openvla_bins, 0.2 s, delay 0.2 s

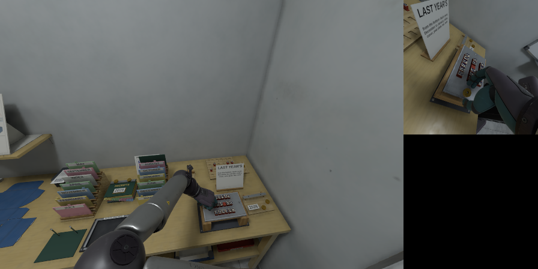R 20 354 685, -5 83 55, 100 4 2, 35, tips 15 22 124, 23 72 126, 7 72 125, -10 40 66, -21 39 60. Base. Camera 784, 0 -84 -54

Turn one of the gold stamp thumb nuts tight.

128 129 127 131 62 84 94 128 128 128 128 128 128 128 128 128 128 128 128 128 128 128 128 128 128
